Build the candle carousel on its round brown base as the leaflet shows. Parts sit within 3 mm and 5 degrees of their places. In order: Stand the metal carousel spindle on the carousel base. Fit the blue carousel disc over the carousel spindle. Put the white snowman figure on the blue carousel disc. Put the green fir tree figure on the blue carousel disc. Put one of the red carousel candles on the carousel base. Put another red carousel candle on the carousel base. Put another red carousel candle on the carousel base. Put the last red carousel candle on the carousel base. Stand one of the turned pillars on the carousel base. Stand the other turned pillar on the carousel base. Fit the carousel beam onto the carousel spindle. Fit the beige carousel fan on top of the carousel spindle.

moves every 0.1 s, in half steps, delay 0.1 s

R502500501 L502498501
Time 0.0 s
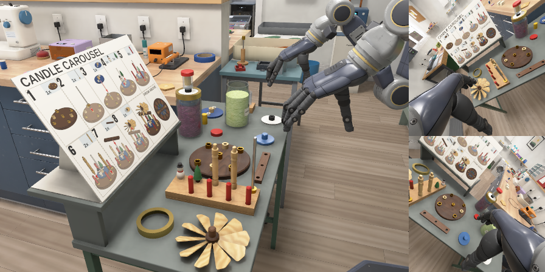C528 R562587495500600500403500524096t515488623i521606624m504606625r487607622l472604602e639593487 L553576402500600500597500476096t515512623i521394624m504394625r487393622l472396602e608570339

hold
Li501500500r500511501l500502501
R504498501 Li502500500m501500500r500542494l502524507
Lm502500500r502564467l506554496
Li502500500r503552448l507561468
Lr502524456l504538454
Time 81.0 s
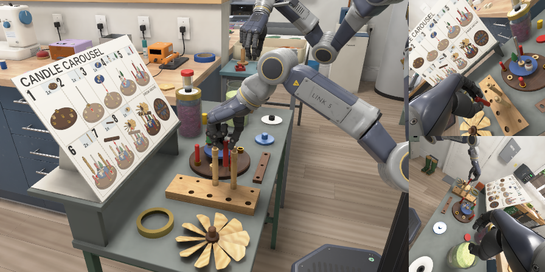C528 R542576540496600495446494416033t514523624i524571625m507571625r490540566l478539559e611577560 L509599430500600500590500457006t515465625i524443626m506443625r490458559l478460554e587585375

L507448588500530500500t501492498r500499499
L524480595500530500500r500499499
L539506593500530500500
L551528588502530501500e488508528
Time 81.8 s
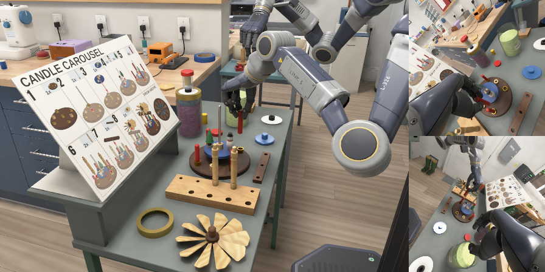C528 R542576540496600495446494416033t514523624i524571625m507571625r490540566l478539559e611577560 L523599468500600500566500425006t515465625i524444625m506444625r490457558l478459553e568580382

L521548588
L501562571
L488576547e500508527
L489568522e509508511
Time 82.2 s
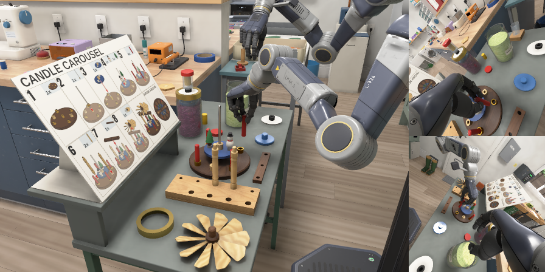C528 R541576541496600495446494416033t514523624i524571625m507571625r490540566l478539559e611577560 L526615486501600499565499424006t515465625i524444625m506444625r490457558l478459553e566583394

L495550503e516510501
L499526496e513508498
L501508496e505504497
L501500498
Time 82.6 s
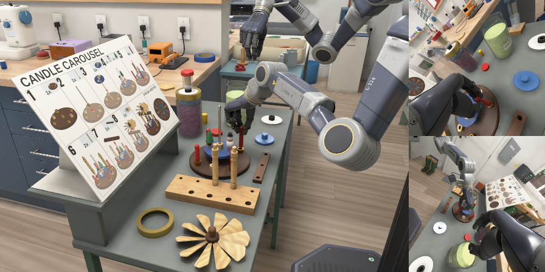C528 R542576540496600495446494416033t514523624i524571625m507571625r490540566l478539559e611577560 L525622487500600500565499424006t515465625i524444625m506444625r490457558l478459553e568584394

hold
hold
hold
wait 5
L500502500
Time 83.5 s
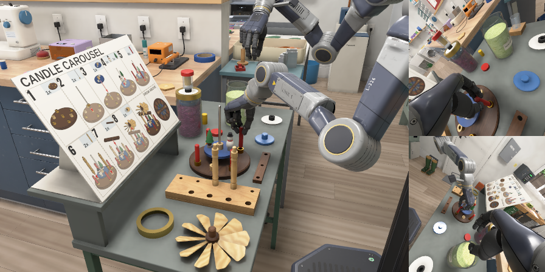C528 R542576540496600495446494416033t514523624i524571625m507571625r490540566l478539559e611577560 L525622487500600500565500424006t515465625i524444625m506444625r490457558l478459553e568585394

L500506500501500498500
L500510500
L501512498
L502514499t500492497m500503499l501500499
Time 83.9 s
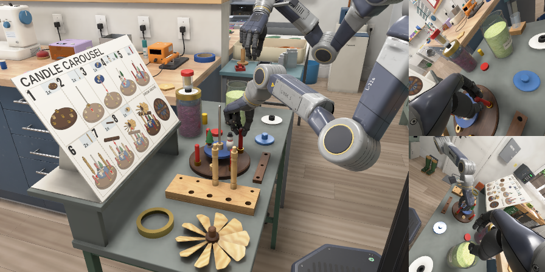C528 R542576540496600495446494416033t514523624i524571625m507571625r490540566l478539559e611577560 L525624487501600500565499424006t515465625i524444625m506444625r490457558l478459553e568585394

L501514498
L502512499
L502510499
hold
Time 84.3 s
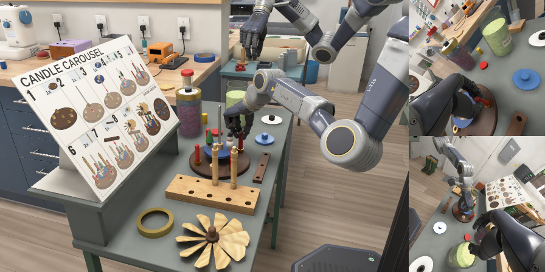C528 R542576540496600495446494416033t514523624i524571625m507571625r490540566l478539559e611577560 L525627487501600500565499424006t514465624i524444625m506443625r490458558l479459552e569586395

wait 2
Lt500496499i500502499m500502499
Lt500499500i500501500m500501500
Lt500502500i500498500m500498500
L502492499t500503500i500497500m500497500
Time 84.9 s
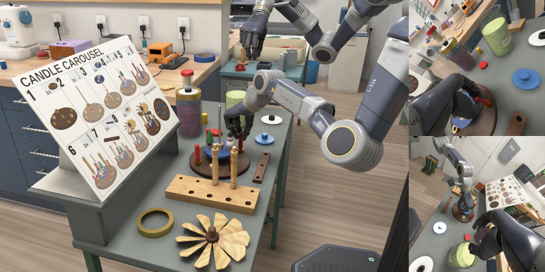C528 R542576540496600495446494416033t514523624i524571625m507571625r490540566l478539559e611577560 L525627487501600500565499424007t514466624i524443626m506443626r490458558l479459552e570586395

L501470498t500504500i500496500m500496500
L501442498t500507500i500491500m500491500r500500502l500501502
L501420498t501513500i500485500m500485500e465476500
L502408492r500503504l500502505e457470497
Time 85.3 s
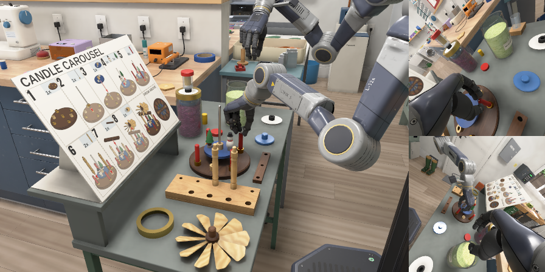C528 R542576540496600495446494416033t514523624i524571625m507571625r490540566l478539559e611577560 L525618487501600500565499424020t514471624i524437625m506436626r490458559l479459553e565583395

L502410471r500502504
L504422447500500500500r500500502l500500503
L501448421r500500502l500500502
L498474401r500500502e541504439
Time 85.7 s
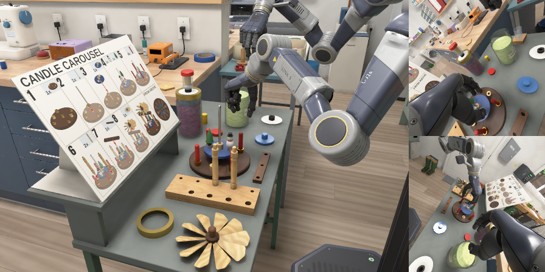C528 R541576541496600495446494416033t514523624i524571625m507571625r490540566l478539559e611577560 L525602482501600500565500424040t515481624i524426625m506426626r490459562l478461557e562580391

L488488396r500500502l501500502e548504437
L472494398r500500502e544500444
L451496408r500500502e526490456
L435496418e505480464
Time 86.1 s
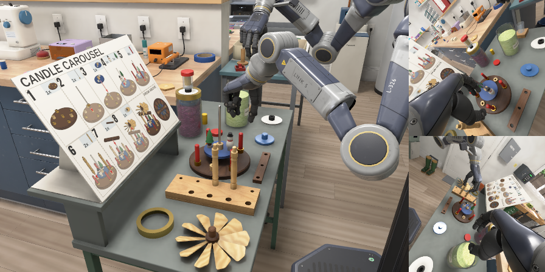C528 R542576540496600495446494416033t514523624i524571625m507571625r490540566l478539559e611577560 L522598460501600501565500424040t515481624i524426625m506426626r490459565l479461559e572581379

L426496427499500502500e490476470
L425502436
L449520455
L477536479
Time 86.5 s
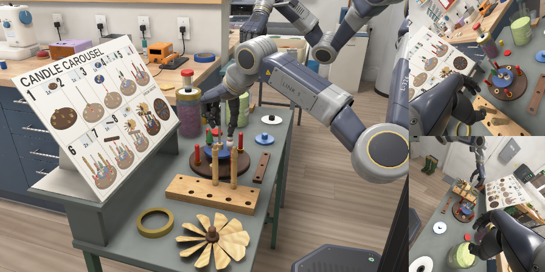C528 R541576540496600495446494416033t514523624i524571625m507571625r490540566l478539559e611577560 L506597444500600500565500424040t515481624i524426625m506426626r490459566l479461559e572576372

L495526494
L501508498
hold
hold
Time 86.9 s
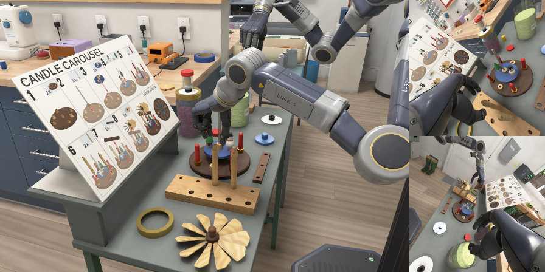C528 R542576540496600495446494416033t514523624i524571625m507571625r490540566l478539559e611577560 L503603441500600500565500424040t515481624i524426625m506426626r490459566l479461559e573577372

L502518501t500496500i500504500m500505500
L504538501t500495500i500505500
L504544499t500495500i500505500m500506500
L502538499t500496500i500505500m500506500
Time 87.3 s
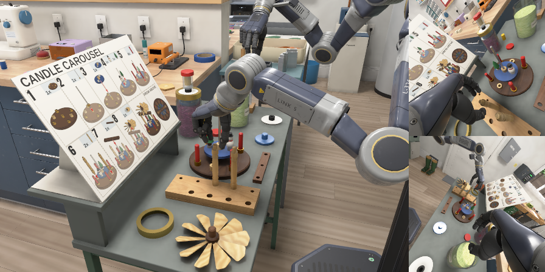C528 R541576540496600495446494416033t514523624i524571625m507571625r490540566l478539559e611577560 L503607441500600500565500424034t515478624i524429625m506429626r490459566l479461559e575579373

L502522499t500496500i500505500m500506500
L502506501t500496500i500505500m500506500
Lt500496500i500505500m500506500
Lt500496500i500505500m500506500
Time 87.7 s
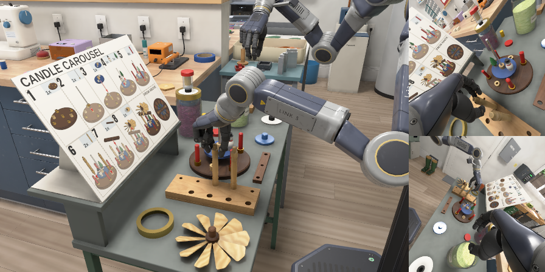C528 R542576540496600495446494416033t514523624i524571625m507571625r490540566l478539559e611577560 L503612441500600500565500424023t515474624i524435625m506436626r490459566l479461559e578581374

Lt500496500i500505500m500506500
Lt500495500i500505500m500506500
Lt500498500i500506500m500503500
Lt499501500i500506500m500500499
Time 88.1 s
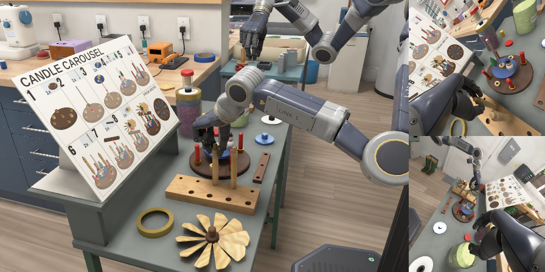C528 R542576540496600495446494416033t514523624i524571625m507571625r490540566l478539559e611577560 L503612441500600500565500424012t516470625i524442626m506443626r490459566l479461559e577581374

Lt500497499i499501499m500503498
Lt500491498i499501499m500505498r500500499l500500499
Lt501487496i499502498m500506498r500500497l500500497
L502496499t501488497i499504499
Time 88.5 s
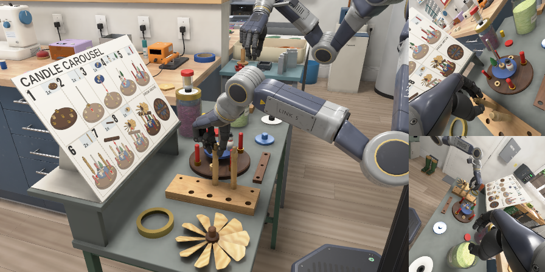C528 R542576540496600495446494416033t514523624i524571625m507571625r490540566l478539559e611577560 L503612441500600500565500424011t515470625i524443625m506444625r490459566l479461559e577581374

L502480499r500500497
L502462501r500500497l501499498e480482490
L502450507i499505498m499506497l501499498
L501446517r500500497l501499498
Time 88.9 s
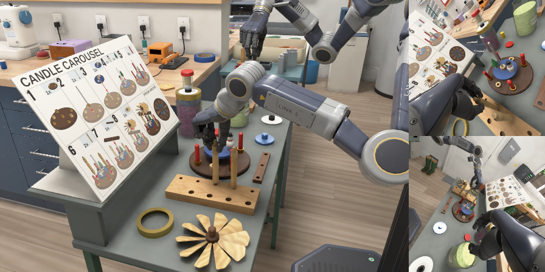C528 R542576540496600495446494416033t514523624i524571625m507571625r490540566l478539559e611577560 L503608441500600500565500424010t516468624i524443626m506444626r490460562l479460556e576579373

L500460550m500507497r500500497l500500498
L499478581t501489497l500500498
L498494589t501488497r500499497l500500498
L500508582l500499498e457490539
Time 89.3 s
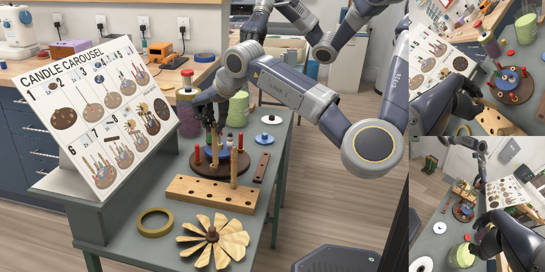C528 R542576540496600495446494416033t514523624i524571625m507571625r490540566l478539559e611577560 L502600454500600500565500424010t516468624i524444625m507444626r490460559l479460553e564575379

L502522549t501487496m499507497
L502530515t501486496i499506498m499508497r499499499l500499499
L502522499
Lr499499499
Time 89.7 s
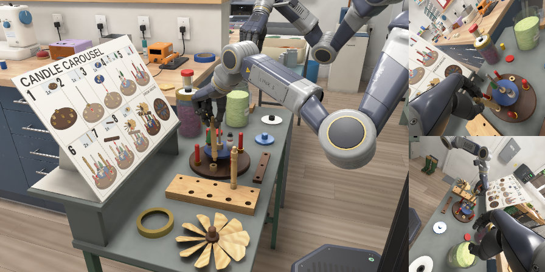C528 R542576540496600495446494416033t514523624i524571625m507571625r490540566l478539559e611577560 L502605463500600500565500424009t516468624i524444625m506444626r490458556l478458551e562576382

Lr500499499
L502500499
hold
hold
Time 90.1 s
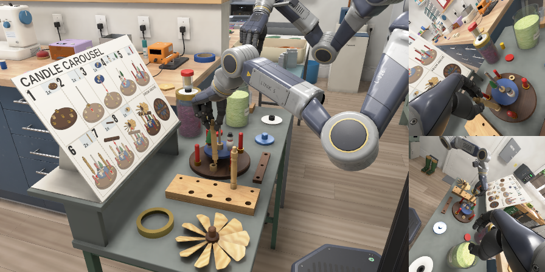C528 R542576540496600495446494416033t514523624i524571625m507571625r490540566l478539559e611577560 L502605463500600500565500424009t516468624i524444625m506444626r490458556l478458551e562576382

L502498499
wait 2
L502500499499500502500
L502502499498500506500
L502502499500500508500
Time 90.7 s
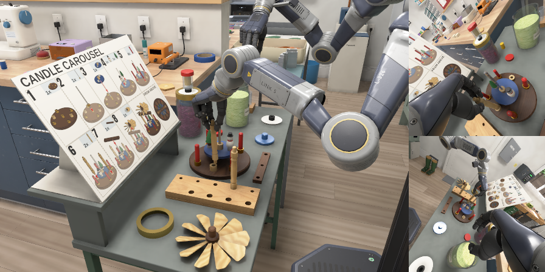C528 R542576540496600495446494416033t514523624i524571625m507571625r490540566l478539559e611577560 L502605463499600500565501424009t516468624i524444625m506444626r490457556l478458551e563576382

L501502498500500506500
L501506498499500504500
L502512499
L502516499
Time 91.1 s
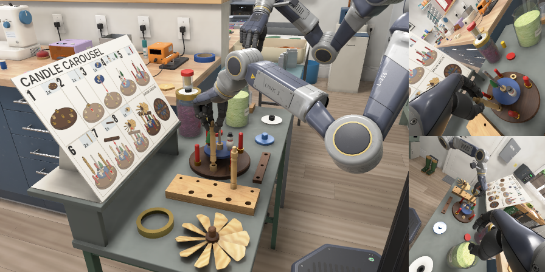C528 R542576540496600495446494416033t514523624i524571625m507571625r490540566l478539559e611577560 L502607463495600499565503424009t516468624i524444625m506444626r490457556l478458551e565578382

L502518499
L502514499
L502508499
L502504499
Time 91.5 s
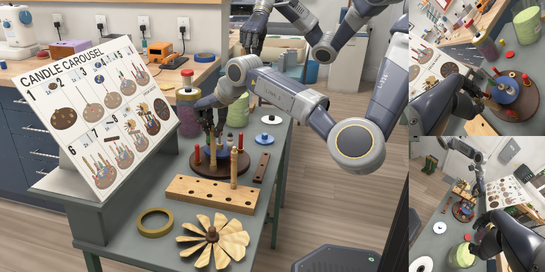C528 R542576540496600495446494416033t514523624i524571625m507571625r490540566l478539559e611577560 L502610463495600499565503424009t516468624i524444625m506444626r490457556l478458551e566579382

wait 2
Lt500493498i499503499m500504498
L501498498t500501500i500501500m500501500
Lt500502500i500498500m500498500
L502494499t500502500i500497500m500497500
L502472499t500503500i500496500m500496500
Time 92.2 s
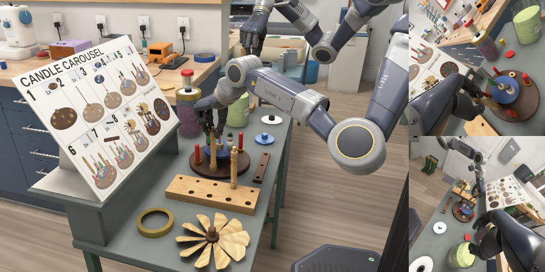C528 R542576540496600495446494416033t514523624i524571625m507571625r490540566l478539559e611577560 L502610463495600499565503424013t516470625i524443625m506443626r490457556l478458551e566579382

L502448499t500507500i500491500m500489500r500501502l500501501
L502438499500492500500t500512500i500485500m500484499r500503503l500500503e472474496
L506440493501486498500t499508500r500502506l500501503e476478495
L517456465501478496500m500493499r500501504l501502506e506498487
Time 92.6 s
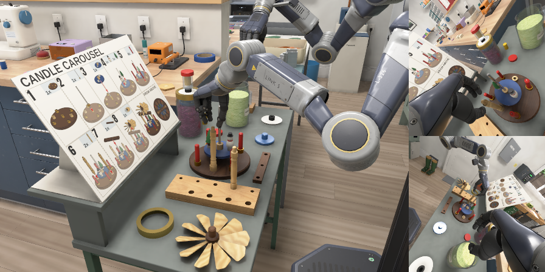C528 R542576540496600495446494416033t514523624i524571625m507571625r490540566l478539559e611577560 L502598462495600499569503428038t515480625i524428625m506427626r490460559l478459553e562575382

L532478436501474496500r500500503e539518474
L541494418501476496500i499499500r500500502l500500503e564528469
L544504415501478496500r500500502l500500502e578530471
L541510418501476496500r500500502e580530483
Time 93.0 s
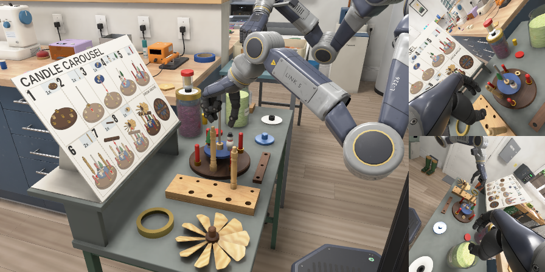C528 R542576540496600495446494416033t514523624i524571625m507571625r490540566l478539559e611577560 L509595449498600500580502441041t515481625i524426625m507426625r490460563l478460558e570578377

L535518431501476496500r500500502e575530495
L522528461499480498500r500500502
L508536486499488498500r500500502
L501524498
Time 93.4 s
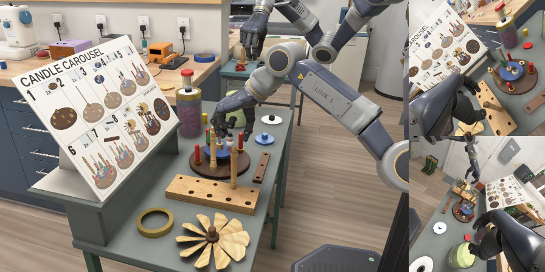C528 R542576540496600495446494416033t514523624i524571625m507571625r490540566l478539559e611577560 L515601437500600501589500455041t515481625i523426625m506426625r490460565l478461559e588586376

L502508501
L502500499
hold
L502502499500498500500t500495500i500504500m500504500
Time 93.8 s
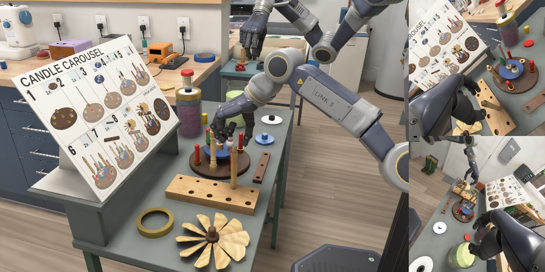C528 R541576540496600495446494416033t514523624i524571625m507571625r490540566l478539559e611577560 L515603437500600500589500455041t515481625i523426625m506426625r490460566l478461559e589586377

L502518499t500494500i500505500m500505500
L502536501t500494500i500505500m500505500
L502542501t500495500i500505500m500505500
L502538499t500495500i500505500m500505500
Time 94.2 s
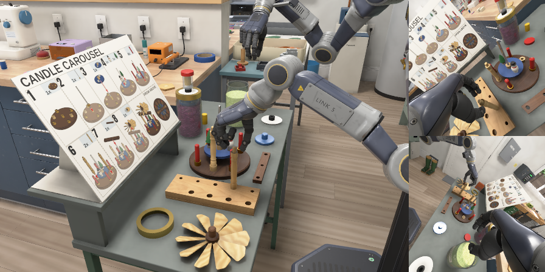C528 R542576540496600495446494416033t514523624i524571625m507571625r490540566l478539559e611577560 L515608437500600500590500456030t515475625i523431625m506431625r490460566l478461559e592588378

L501522498t500495500i500505500m500505500
Lt500495500i500505500m500505500
L502500499t500495500i500505500m500505500
Lt500495500i500505500m500505500
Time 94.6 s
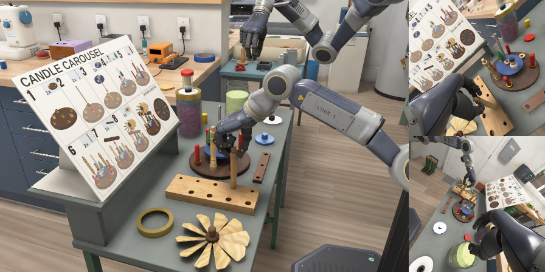C528 R542576540496600495446494416033t514523624i524571625m507571625r490540566l478539559e611577560 L515612437500600500590500456016t515469625i523438626m506438625r490460566l478461559e595590380

Lt500495500i500505500m500505500
Lt500499500i500506500m500505500
Lt500496498i500502499m500501499
Lt501491497i499503498m500502498r500500499l501500499
